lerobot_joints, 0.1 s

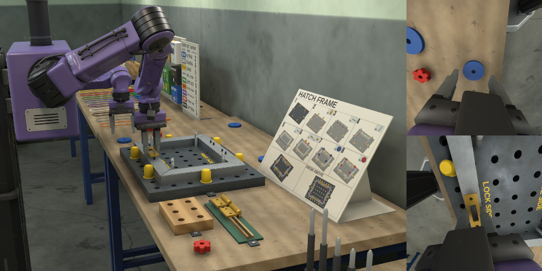R joints 122 19 53 123 -57 -64 13, 356 -44 906, 0 0 -100, 100 4 0, 27. L joints 145 116 23 136 26 118 69, 324 360 867, 0 0 -100, -98 22 0, 71. Torso joints 753. Base. Camera 64 -1551 1384, 29 92 -27, 95 -30 -1
{"right_j1.pos": 122.0, "right_j2.pos": 19.3, "right_j3.pos": 53.0, "right_j4.pos": 122.6, "right_j5.pos": -57.0, "right_j6.pos": -63.9, "right_j7.pos": 13.5, "right_grip.pos": 29, "left_j1.pos": 145.1, "left_j2.pos": 116.3, "left_j3.pos": 23.3, "left_j4.pos": 135.7, "left_j5.pos": 25.5, "left_j6.pos": 117.5, "left_j7.pos": 69.1, "left_grip.pos": 75, "t1.pos": 753.1, "forward.pos": 0.0, "left.pos": 0.0, "turn_left.pos": 0.0}

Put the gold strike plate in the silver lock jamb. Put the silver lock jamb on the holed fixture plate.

{"right_j1.pos": 121.3, "right_j2.pos": 18.7, "right_j3.pos": 52.4, "right_j4.pos": 122.3, "right_j5.pos": -58.3, "right_j6.pos": -63.0, "right_j7.pos": 13.7, "right_grip.pos": 19, "left_j1.pos": 145.1, "left_j2.pos": 116.4, "left_j3.pos": 23.4, "left_j4.pos": 135.7, "left_j5.pos": 25.5, "left_j6.pos": 117.5, "left_j7.pos": 69.0, "left_grip.pos": 75, "t1.pos": 753.1, "forward.pos": 0.2, "left.pos": 0.0, "turn_left.pos": 0.0}
